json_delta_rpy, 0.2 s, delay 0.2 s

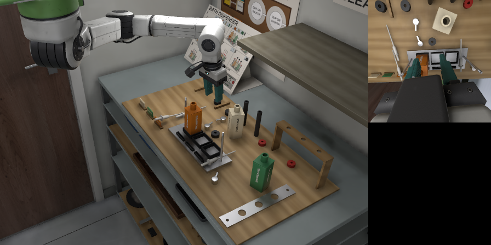R 829 -17 203, 13 2 -99, 12 -99 0, 44. Base. Camera 154 -934 950, 41 68 -61, 86 -51 0

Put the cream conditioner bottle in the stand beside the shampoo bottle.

{"arm": {"position": {"x": 20.9, "y": -12.8, "z": -7.5}, "rotation": {"roll": 0.1, "pitch": -2.2, "yaw": -6.2}}}
